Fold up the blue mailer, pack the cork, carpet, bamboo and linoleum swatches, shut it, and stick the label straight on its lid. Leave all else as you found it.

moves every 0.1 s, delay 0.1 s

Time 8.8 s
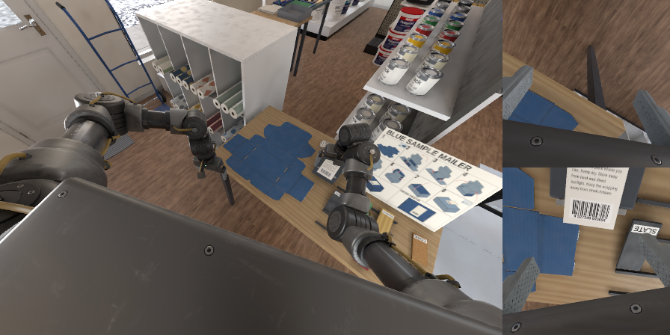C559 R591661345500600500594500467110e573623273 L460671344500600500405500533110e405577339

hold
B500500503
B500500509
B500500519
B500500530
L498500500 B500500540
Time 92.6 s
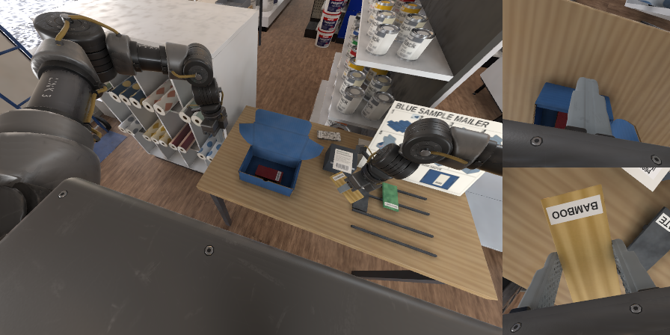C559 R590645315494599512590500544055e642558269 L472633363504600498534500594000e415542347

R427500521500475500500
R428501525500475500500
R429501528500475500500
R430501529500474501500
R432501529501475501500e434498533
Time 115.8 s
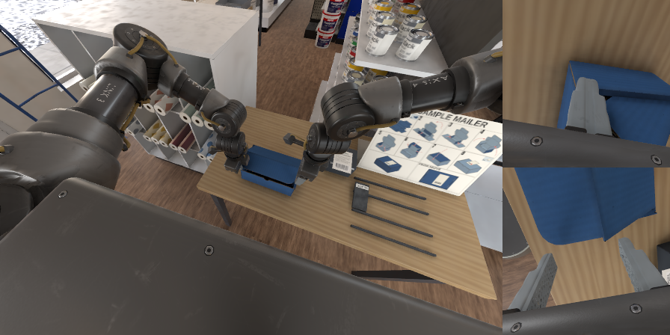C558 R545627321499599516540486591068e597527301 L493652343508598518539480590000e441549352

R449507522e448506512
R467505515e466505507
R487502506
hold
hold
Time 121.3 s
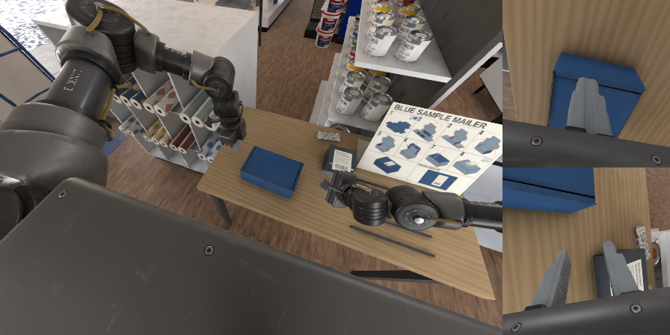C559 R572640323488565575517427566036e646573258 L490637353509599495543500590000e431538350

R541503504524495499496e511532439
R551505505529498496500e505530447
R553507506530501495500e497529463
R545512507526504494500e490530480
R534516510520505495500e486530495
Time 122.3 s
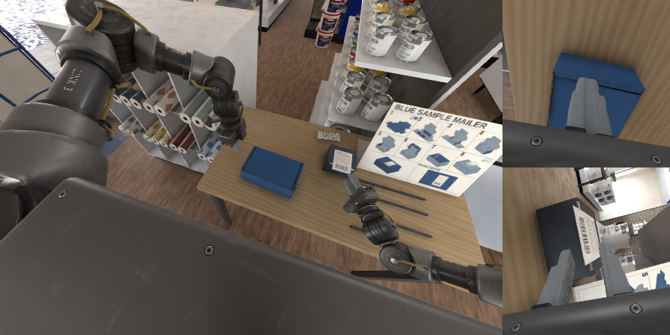C559 R602651329492515598506401516025e644599232 L490637353509599495543500590000e431538350

hold
hold
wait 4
R499499499
R499499498
hold
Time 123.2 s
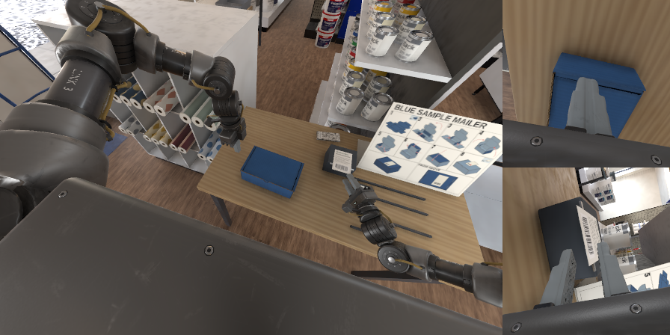C559 R602652329492515598506401516025e643600233 L491637353509599495543500590000e431538350

hold
hold
R499501510500501500500
R498503519
R498503522
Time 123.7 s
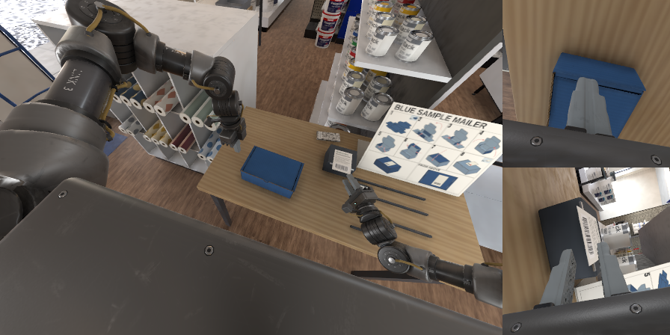C559 R602652330492515599506401516025e643600233 L491637353509599495543500590000e431538350

R498503518
R499502515
R498502513500500500475
R499501509
hold
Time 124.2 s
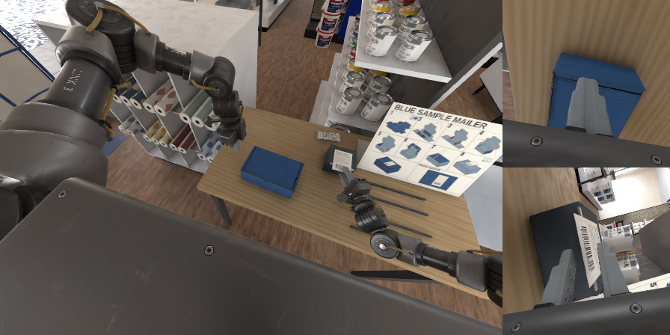C559 R601653338493515599507401516025e640602239 L491637353509599495543500590000e431538350

hold
R500500499499500500500e501496503
R499494498
R496483497
R486467496
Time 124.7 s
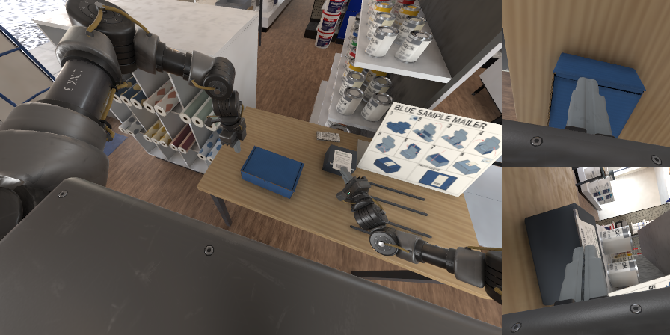C559 R601652340493515599506401516000e640601240 L491637353509599495543500590000e431538350

R473457495 L501499499
R454464492501501500500e494505509 L507500502
R441480487e477525514 L514502505
R432493483501502500500e462542514 L519502508
R431498481e451554505 L521502507
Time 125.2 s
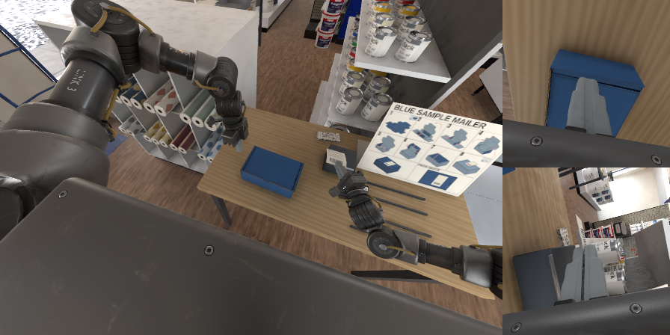C559 R585637337494515599506401516000e640601243 L493637354509599495543500590000e434538350

R431499480502502499500e440563489 L520501506501500501500
R431499480502502499500e429567473 L519501506
R434499483502503500500e422560467 L519501507
R436500487e420549469 L520502507
R443502498501502499500e430531485 L520502507
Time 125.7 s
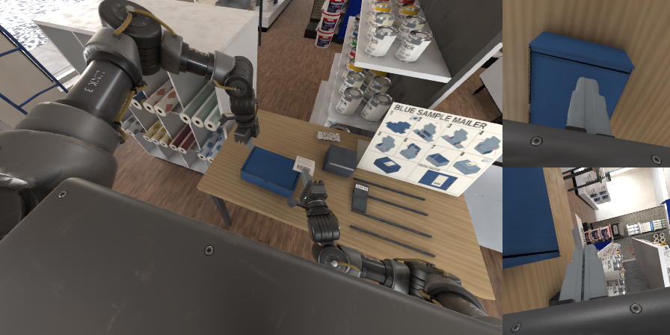C559 R550636328497514599506401514000e609631237 L503638357508600496543500590000e444539351

R449504509e442518503 L520502508
R456506519e453508516 L520502507
R462507523e462503520 L519502507
R476505517 L512500504
L505500501
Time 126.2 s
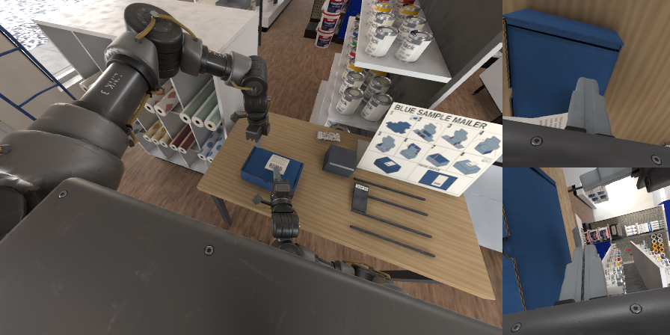C559 R526638333499513599506401513000e580640238 L513639361508600496543500590000e455541350

R499500500
hold
hold
hold
L499500501
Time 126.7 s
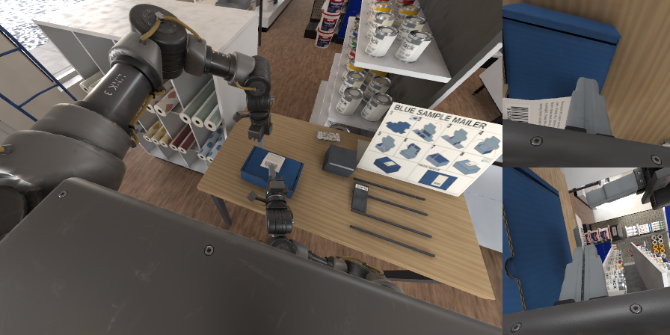C559 R523639335499513599506401513000e578640239 L514639361508600496543500590000e456541350

R500500500 L499500501500500501500
hold
R501500500
hold
L500500501
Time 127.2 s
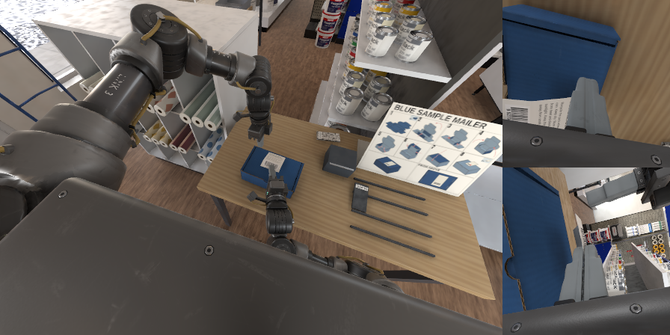C559 R523639335499513599506401513000e578640239 L514639361507600496543500590000e456541350

hold
R499504500 L509501496
R499512500 L526504488
R500517499 L538508482e535507494
R501517499 L538511482e535508493
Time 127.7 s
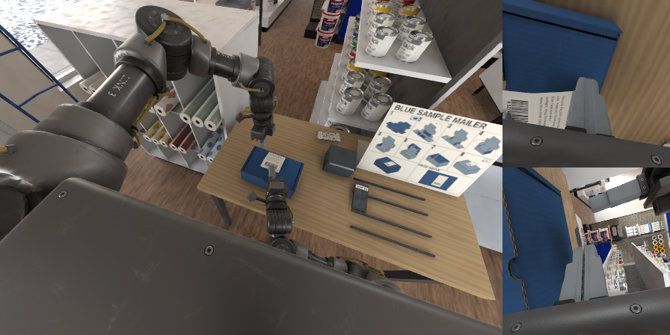C559 R524640335499513599506401513000e578640239 L517639361508600496543500590000e460542349

R501514499 L530515486e528512494
R499513500 L520519490e521515495
R498510500 L511517495
R499506500 L505509498
hold
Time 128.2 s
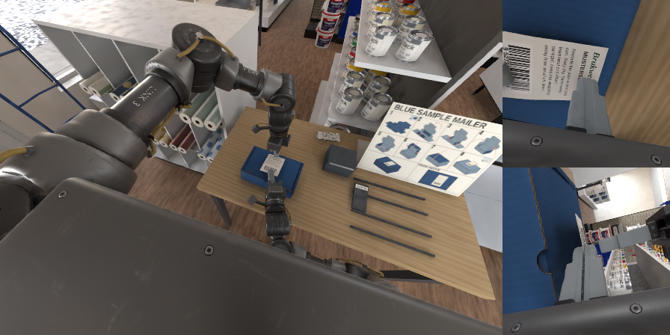C559 R523648335499513599506401513000e578640238 L532647353507600496543501590000e474548346

hold
R500499500
L499500500
hold
hold
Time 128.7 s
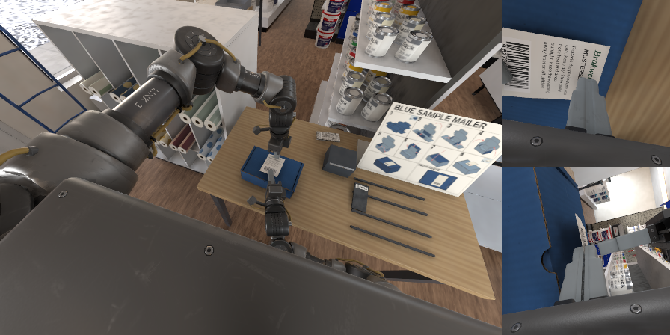C559 R523648335499513599506401513000e578640238 L532648353507600496543500590000e474548346

R500499500
hold
hold
hold
L501507501
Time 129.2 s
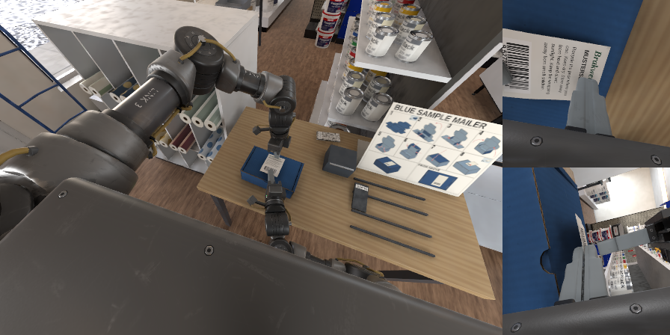C559 R523648335499513599506401513000e578640238 L532648353507600496543500590000e474548346

L501513502
L501514501
L501510501
L500508500
R499500500500500500512 L500508499
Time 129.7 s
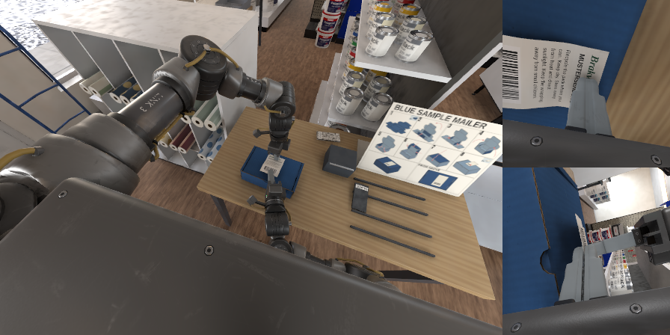C559 R523648335499513599506401513000e578640238 L532653354507600496543501590000e475552345

hold
hold
hold
hold
hold
